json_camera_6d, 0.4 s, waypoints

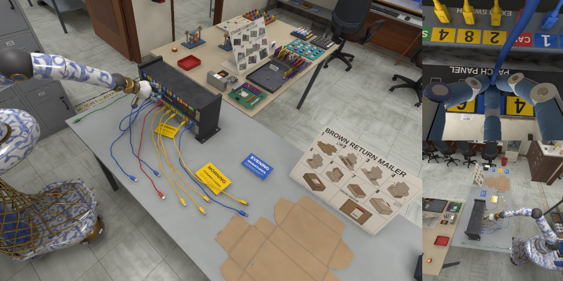R -273 -240 1159, 48 2 87, -41 -88 25, 6, tips 0 -13 147, 11 6 147, -7 4 147. Base. Camera 944, 8 -64 -77
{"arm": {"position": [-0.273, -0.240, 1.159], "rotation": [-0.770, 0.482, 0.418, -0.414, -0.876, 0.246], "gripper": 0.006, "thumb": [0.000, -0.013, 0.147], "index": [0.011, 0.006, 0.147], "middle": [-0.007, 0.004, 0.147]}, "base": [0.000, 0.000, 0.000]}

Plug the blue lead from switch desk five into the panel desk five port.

{"arm": {"position": [-0.268, -0.244, 1.163], "rotation": [-0.770, 0.482, 0.418, -0.414, -0.876, 0.247], "gripper": 0.000, "thumb": [0.000, -0.006, 0.144], "index": [0.002, 0.002, 0.143], "middle": [0.000, 0.000, 0.142]}, "base": [0.000, 0.000, 0.000]}
